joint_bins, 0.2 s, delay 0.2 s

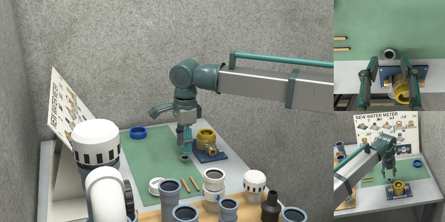R joints 42 90 152 154 0 -90 -43, 622 -512 53, 1 0 -100, 2 -100 0, 45. Torso joints 592. Camera 924 369 594, -25 -87 -42, -96 28 -1

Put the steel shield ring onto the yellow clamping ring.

128 125 128 128 128 131 128 119 128
